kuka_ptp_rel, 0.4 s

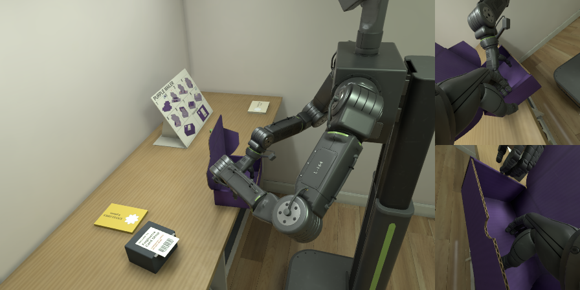R joints 18 22 -54 100 22 -56 8, 419 5 814, 1 1 -100, 68 73 1, 58, tips 11 3 104, 18 73 105, 3 76 105, -11 76 102, -23 78 91. L joints 23 49 -44 107 79 -64 -51, 405 155 887, 0 -1 -100, -8 100 -1, 27, tips 12 -20 105, 17 -60 105, 3 -59 105, -10 -59 102, -23 -61 92. Torso joints 816. Base. Camera 145 979 1629, 31 -79 -53, -94 -32 -7

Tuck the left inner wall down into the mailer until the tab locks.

R: PTP_REL {A1 -0.06, A2 0.05, A3 0.01, A4 0.12, A5 -0.05, A6 -0.01, A7 0.03}
R: GRIP(58.2)
L: PTP_REL {A1 -1.10, A2 3.39, A3 3.94, A4 0.79, A5 5.48, A6 0.91, A7 2.09}
L: GRIP(25.0)
L: SET_index({index_x 0.1, index_y 1.0, index_z -0.8})
